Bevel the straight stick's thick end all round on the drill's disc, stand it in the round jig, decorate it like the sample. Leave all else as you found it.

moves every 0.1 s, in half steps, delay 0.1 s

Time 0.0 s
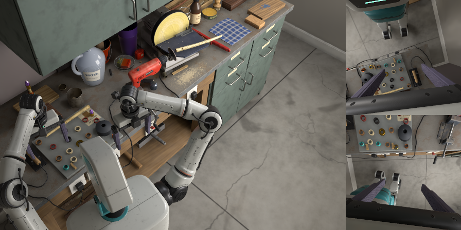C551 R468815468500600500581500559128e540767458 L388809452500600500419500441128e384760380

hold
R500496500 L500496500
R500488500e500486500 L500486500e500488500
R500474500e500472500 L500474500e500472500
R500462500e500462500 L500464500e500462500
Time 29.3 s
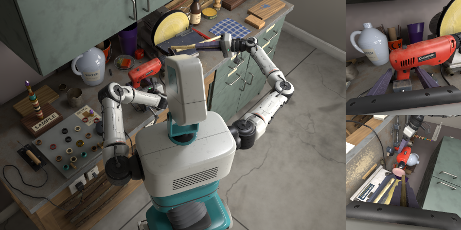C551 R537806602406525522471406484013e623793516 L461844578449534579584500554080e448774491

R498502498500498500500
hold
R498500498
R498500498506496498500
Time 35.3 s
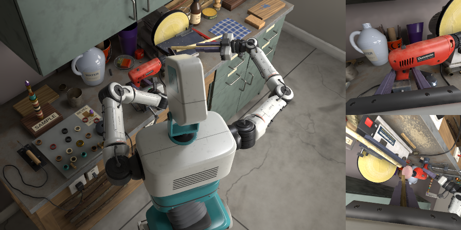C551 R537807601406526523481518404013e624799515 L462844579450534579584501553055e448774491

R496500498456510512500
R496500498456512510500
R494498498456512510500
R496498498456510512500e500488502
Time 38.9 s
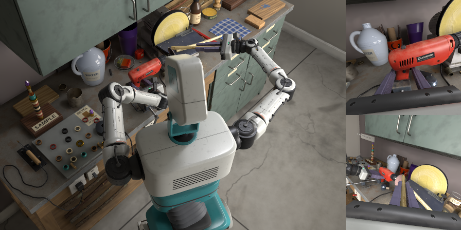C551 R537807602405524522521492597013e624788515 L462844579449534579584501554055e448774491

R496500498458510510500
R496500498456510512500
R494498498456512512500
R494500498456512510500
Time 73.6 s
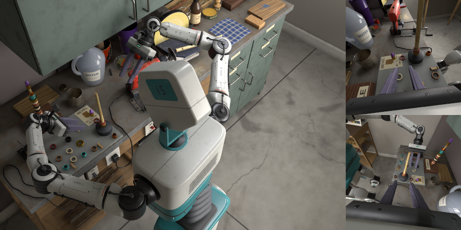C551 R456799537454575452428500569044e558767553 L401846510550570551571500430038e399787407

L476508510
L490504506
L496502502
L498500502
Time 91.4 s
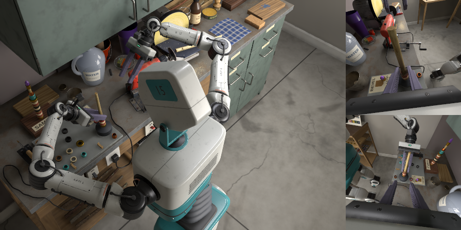C551 R456799537454574452428500569044e557768554 L429834513550571550571500430028e400775405

Le500504500
hold
hold
hold
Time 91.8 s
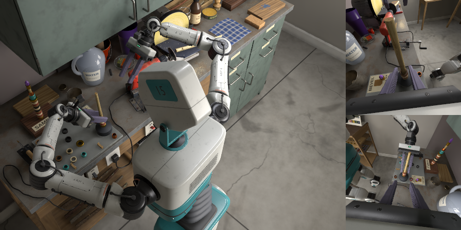C551 R456799537454574452428500569044e557768554 L429835513550571550572499430038e400776405

L498498498
L488496486
L472494472
L456494460
L442498455
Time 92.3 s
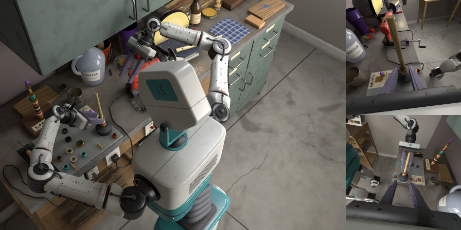C551 R456799537454574452428500569044e557768554 L425834509550571550572500430038e399776402

L426514461
L416530469500500500500
L412540475
L412540479
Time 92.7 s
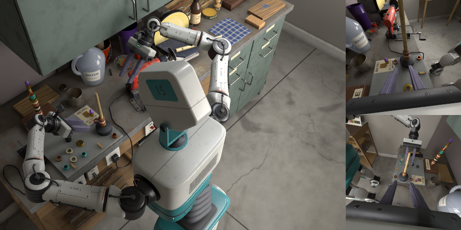C551 R456799537454574452428500569044e557768554 L408838501550571550572500430038e397780396

L420536481
L430532483
L448524487
L466516492
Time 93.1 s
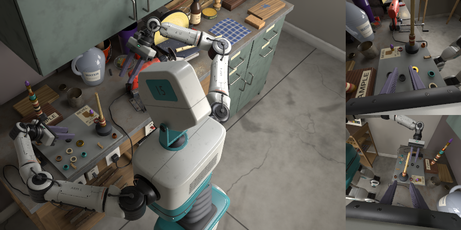C551 R456799537454575452428500569044e557768554 L391846496550570550571499430038e397788400

L482508496
L492504500
hold
L500502500
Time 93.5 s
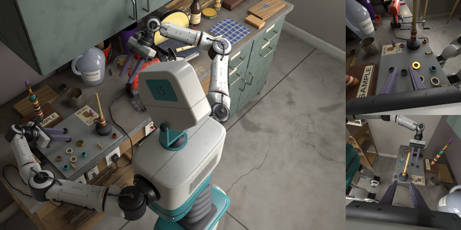C551 R456799537454575452428500569044e557768554 L388847496550571550572499430038e398789401

hold
hold
L504516504e502498502
L508534508
L510540510
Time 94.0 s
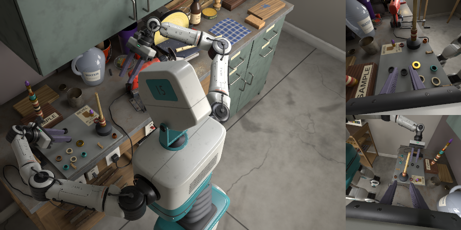C551 R456799537454574452428500569044e558768554 L389851497550571550571500430038e398790402

L508536510502498502462
L504520506
L502506500500500500500
hold
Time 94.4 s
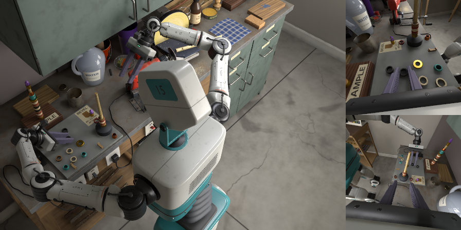C551 R456799537454575452428500569044e558768554 L390856498549571551572500430028e398792402

L500496500
L502480500
L506458502
L516434508
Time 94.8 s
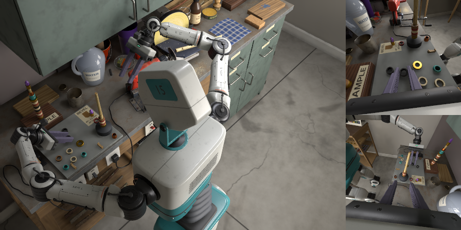C551 R456799537454574452428500569044e558768554 L391853498549571551572500431028e398791402

L532418512
L544404516
L550394519
L554388521e508436500
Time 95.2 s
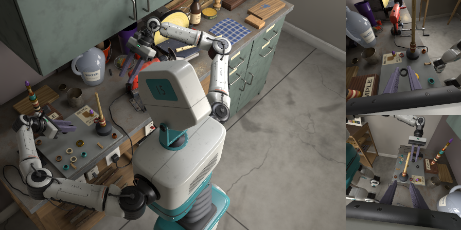C551 R456799537454574452428500569044e558768554 L398834501549571551572500431028e397782399

L554388523
L554390523
L554390521
L554390521
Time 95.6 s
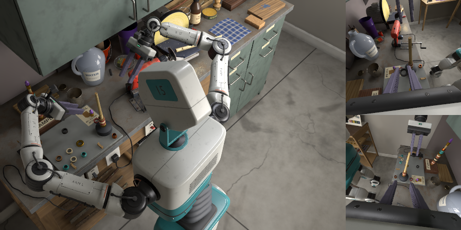C551 R456799537454574452428500569044e557768554 L410809506549571551572500431028e400769400

L554396521
L558420523e524452520
L558448525
L550476521
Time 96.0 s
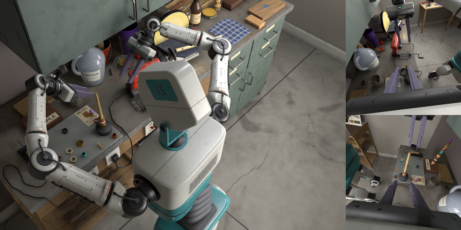C551 R456799537454574452428500569044e557768554 L424789511549571551572500431028e406756405

L538496514
L520504508
hold
hold
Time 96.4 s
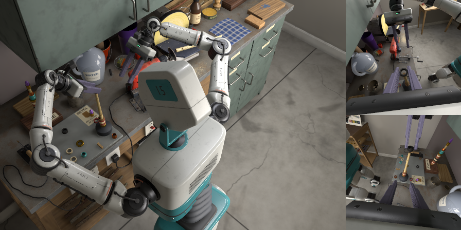C551 R456799537454574452428500569044e557768554 L429788513549571551572500431028e406755406

hold
L498516500
L498532500
L498546500
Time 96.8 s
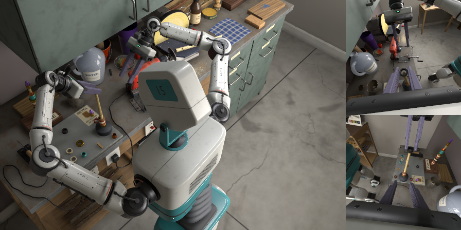C551 R456799537454574452428500569044e557768554 L429791513549571551572500430028e406756406

L498556500
L498574500
L500590500
L502602500e486538496
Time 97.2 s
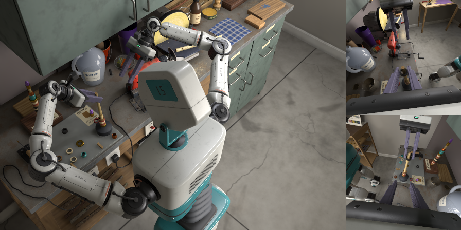C551 R456799537454574452428500569044e557768554 L428805513549571551572500430028e403762405

L500604498e488538498
L502590498
L502572498
L500552500
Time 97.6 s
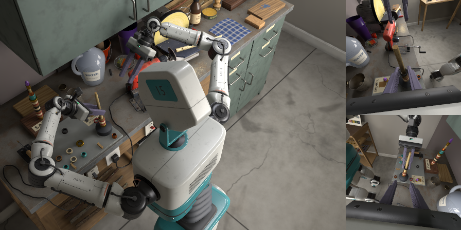C551 R456799537454574452428500569044e557768554 L429827513549571551572500430028e400772404

L500536500500500500510
L500520500
hold
hold
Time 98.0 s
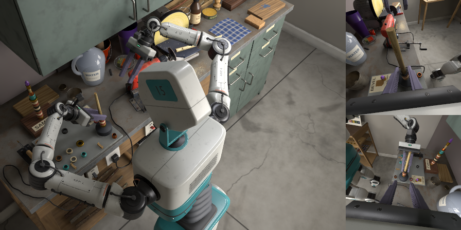C551 R456799537454575452428500569044e557768554 L429832513549570551572500430037e400775404

L498498496
L486496484
L470494470
L452494455
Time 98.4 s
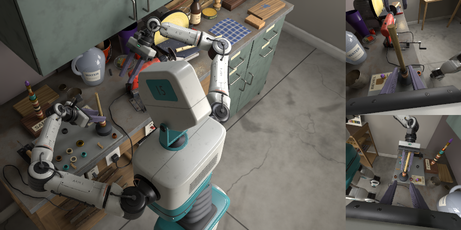C551 R456799537454574452428500569044e557768554 L426832510549571551572500430038e399775401

L441502443
L433520437e491514450
L429536435e493518454
L427544435
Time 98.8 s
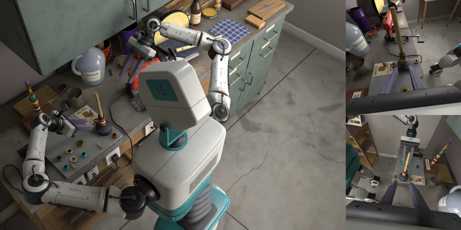C551 R456799537454574452428500569044e557768554 L411835497549570551572500431038e397778390

L427544435
L431542441
L441538447
L456530462
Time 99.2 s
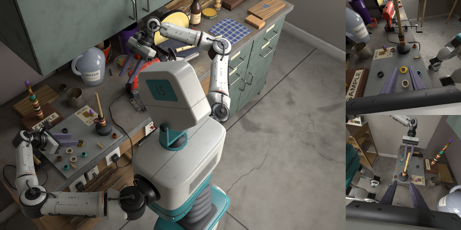C551 R456799537454574452428500569044e557768554 L397844483549570551572500430038e396785382

L470518474
L484510488
L494504496
hold
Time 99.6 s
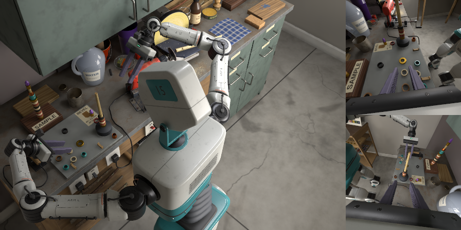C551 R456799537454574452428500569044e557768554 L392847480549570551572500430038e396786381

L500500500
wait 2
L504518504
L510534508
L512540508e498512512
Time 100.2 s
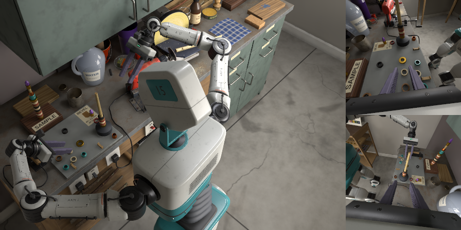C551 R456799537454574452428500569044e557768554 L393850480549571551572500430038e396787382

L510534508
L504522504
hold
hold
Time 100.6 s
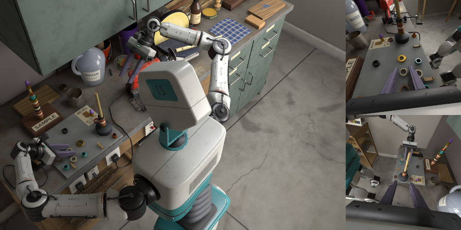C551 R456799537454575452428500569044e557768554 L394856482549571551572500430038e396789383

L500498500498500500462
hold
hold
hold
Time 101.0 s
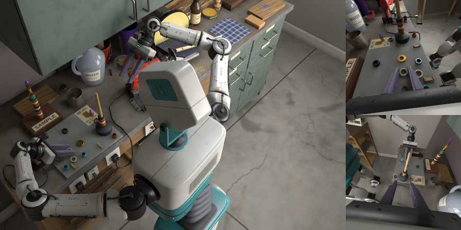C551 R456799537454574452428500569044e557768554 L394856482549571550572499430028e396789384

L502498500
L502482502
L502464504
L512446510
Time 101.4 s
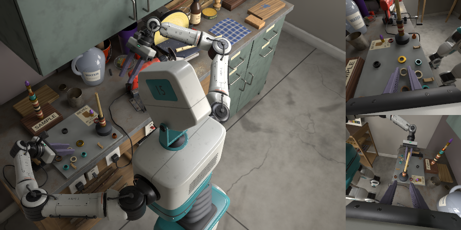C551 R456799537454574452428500569044e557768554 L395853482549571550572499430028e396788384

L524432520
L534418530
L540408536500502500500e504454518
L544404538e506450522
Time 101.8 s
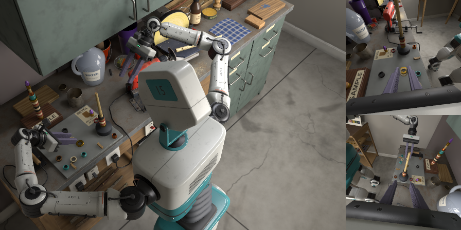C551 R456799537454574452428500569044e557768554 L400837487549571550572500430028e396782384

L544404538e508452524
L544404540e510454528
L544402540e514450530
L542402540
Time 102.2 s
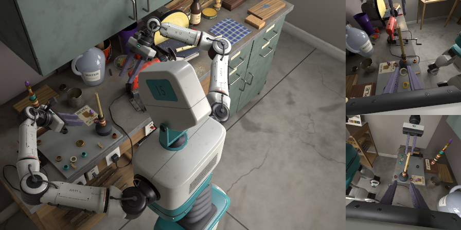C551 R456799537454575452428500569044e557768554 L410816496549571550571500430028e398771389

L542404540
L544408540
L544414540
L544436540
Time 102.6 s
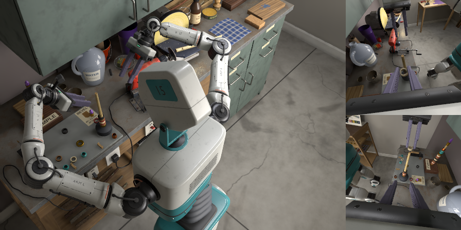C551 R456799537454575452428500569044e557768554 L419795505549571550571500430028e402761398

L544462540
L536488534
L526500524
L514502512
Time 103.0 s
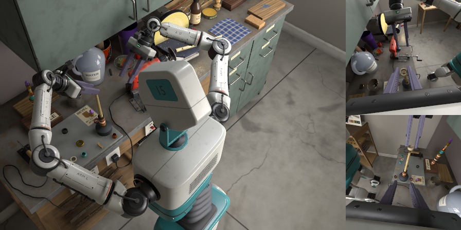C551 R456799537454575452428500569044e557768554 L428788512549571550571500430028e406756406

hold
L500500500
hold
L500502500
L498516500e498500494
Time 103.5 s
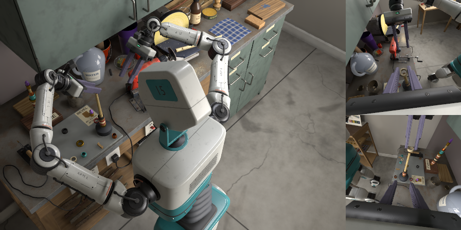C551 R456799537454575452428500569044e557768554 L429788513549571550571500430028e406756407

L496532500502498500500
L498542500
L500552500
L500568500
